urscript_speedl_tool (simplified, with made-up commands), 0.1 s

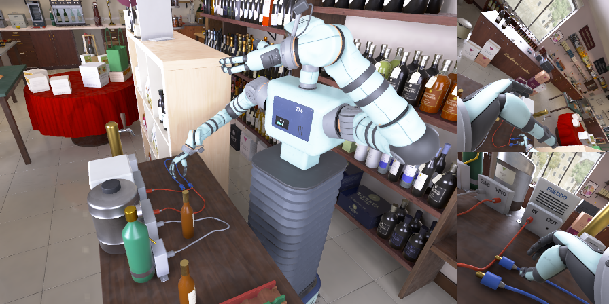R -221 770 1094, 5 94 -35, -91 -10 -40, 26, tips 12 20 105, 18 58 106, 3 58 105. L 30 125 683, -49 4 87, 78 -42 46, 81, tips 13 10 103, 18 -89 104, 3 -89 105. Base. Camera 822, 1 50 86, 100 -2 0

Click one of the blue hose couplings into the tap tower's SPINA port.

right: speedl(in_tool([-0.002, 0.002, 0.003, 0.00, 0.00, 0.00]), a=5)
right: rq_move(172)
right: set_thumb([0.000, 0.000, 0.000])
right: set_index([0.000, 0.000, 0.000])
right: set_middle([0.000, 0.000, 0.000])
left: speedl(in_tool([0.001, 0.000, -0.003, 0.00, 0.00, 0.00]), a=5)
left: rq_move(0)
left: set_thumb([0.000, 0.000, 0.000])
left: set_index([0.000, 0.000, 0.000])
left: set_middle([0.000, 0.000, 0.000])
set_base([0.000, 0.000, 0.00])
